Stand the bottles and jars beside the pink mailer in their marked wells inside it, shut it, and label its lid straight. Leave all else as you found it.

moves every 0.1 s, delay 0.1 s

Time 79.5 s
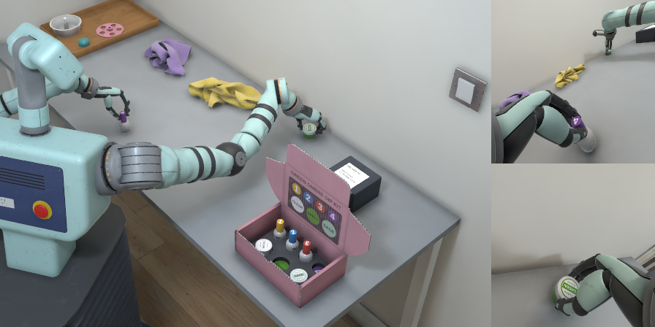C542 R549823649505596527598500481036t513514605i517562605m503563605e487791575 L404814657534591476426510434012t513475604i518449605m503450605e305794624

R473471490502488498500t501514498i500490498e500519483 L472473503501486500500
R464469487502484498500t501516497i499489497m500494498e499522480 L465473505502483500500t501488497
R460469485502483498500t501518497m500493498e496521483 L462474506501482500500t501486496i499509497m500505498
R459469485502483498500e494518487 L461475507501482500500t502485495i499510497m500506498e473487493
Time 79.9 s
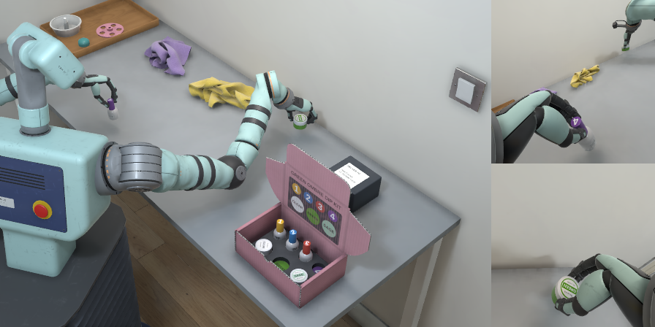C542 R539811645503595530600498496036t513513605i518562606m504562606e487799568 L394803658538591484439512422012t513475604i518449605m503450605e295788624

R460469486502482499500i500489498 L462476508501483500500t502484495
R461468485502482499500 L463478509501483500500
R463465484502482498500 L464480510501483501500
R467461484502482498500 L472484509501487501500
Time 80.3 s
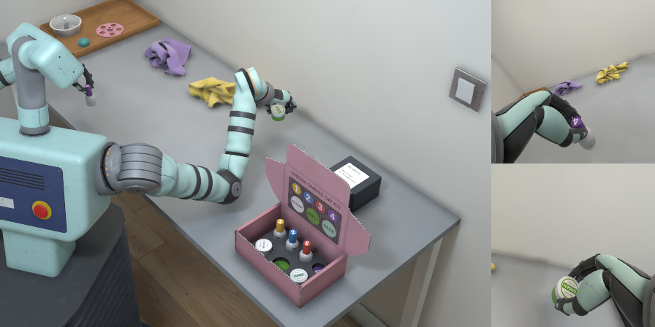C542 R521797639498594534597494522036t513513605i518562605m503562605e484806563 L378793663541591496462513408012t513475604i518449605m503451605e283781621

R472459483502483499500e495496512 L481489507501491501500
R482459483502484499500 L490494504500495500500t501487496i500509497m501504498
R492460483502485499500 L496496501500498500500t500489497i500508497
R498468486501488499500
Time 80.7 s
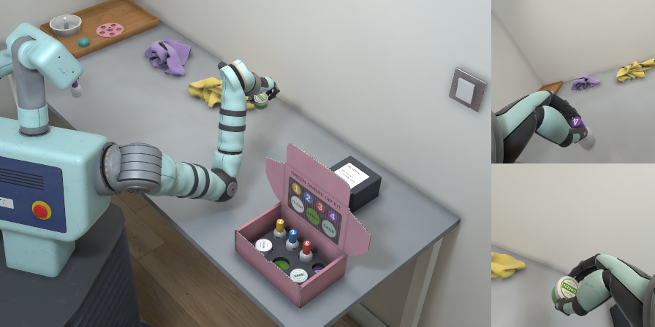C542 R510781632492593537588489546036t513513605i518562605m503562605e482805567 L369789666541591503476514404012t513475604i518449605m503451605e278776619

R501478490501492499500e510487503 L499498499
R501487494500496500500e513491495 Lt501488497i499507498
R500493496500498500500e510494494 L500498499
R499496497e505497496
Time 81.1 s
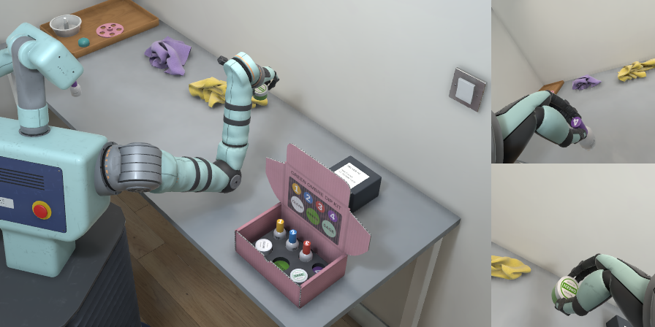C542 R510771628489592537582488556036t513513605i518562605m503562605e485800569 L368789666540592503476514404012t512475604i518450605m504451605e278776618

R499497498
hold
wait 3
R500498498
hold
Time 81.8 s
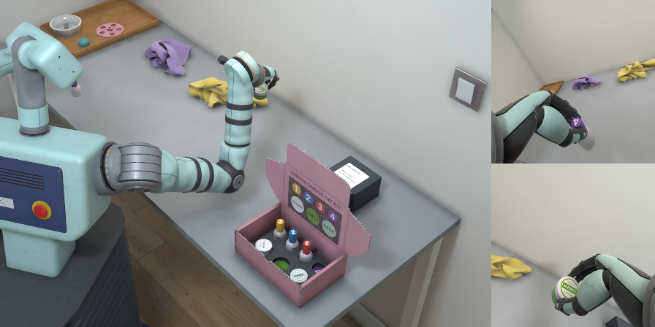C542 R510770627489592537581487557036t513513605i518562605m503562605e487800568 L368789666540592503476514404012t512475605i518450605m504451605e278776619

hold
hold
R482496502499495500500e508497494
R464495505499489500500e518491486
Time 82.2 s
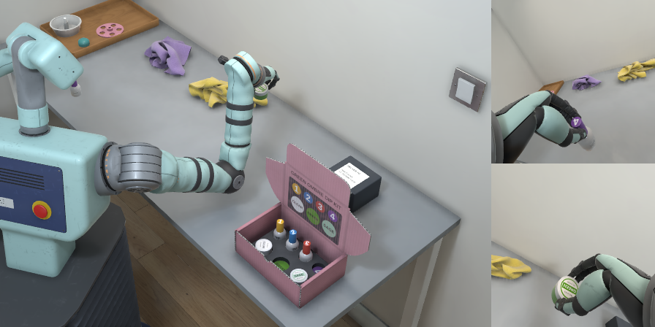C542 R509770627488592537581487558036t513513605i518562605m503562605e487800568 L368789666540592503476514404012t512475605i518450605m504451605e278776619

R454495506498486500500e523484483
R450495507498485500500e524478486
R449495507498484500500e521473491
R448495508497484501500e513477501
